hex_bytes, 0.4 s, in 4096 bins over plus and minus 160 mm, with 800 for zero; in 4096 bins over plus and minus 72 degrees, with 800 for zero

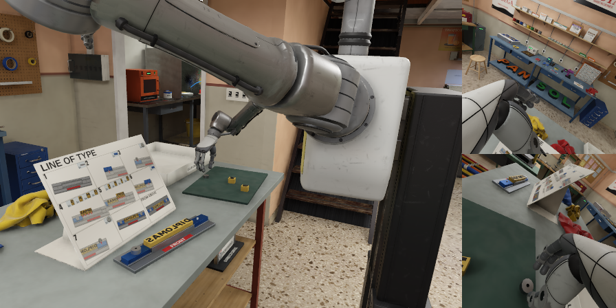R -93 483 1457, 0 100 0, -64 0 -77, 38, tips 14 24 134, 25 77 135, 7 78 135, -11 43 71. L -270 -46 825, -18 57 80, 95 -11 29, 104, tips 9 10 133, 25 -112 135, 6 -113 135, -11 -113 131. Base. Camera 542, 1 27 96, 100 -4 0

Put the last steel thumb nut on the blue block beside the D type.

8007F787F800800800A26800800800800800800800800800800800800800800800800800800000800800800800800800800800800800800800800800800
